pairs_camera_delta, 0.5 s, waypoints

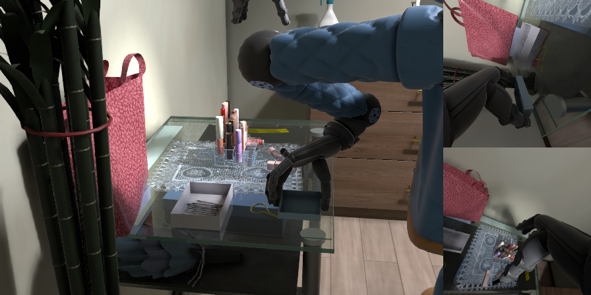R 87 -288 1199, 3 93 36, -87 -15 46, 96, tips 17 -13 122, 29 106 124, 6 107 125, -18 107 121. L 157 106 1058, -12 97 -23, 99 9 -11, 82, tips 16 -1 124, 28 -94 125, 6 -105 124, -18 -103 119. Camera 550, -3 -93 -36

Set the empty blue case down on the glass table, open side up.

R: position x=+0 y=+0 z=+0 rotation rx=+0.0 ry=+0.0 rz=+0.0 | L: position x=+6 y=+39 z=+16 rotation rx=-13.8 ry=-2.4 rz=+2.0 grip=-15 thumb thumb_x=+1 thumb_y=-9 thumb_z=+0 index index_x=-1 index_y=+9 index_z=+1 middle middle_x=+0 middle_y=+1 middle_z=+0 ring ring_x=+1 ring_y=+0 ring_z=+0
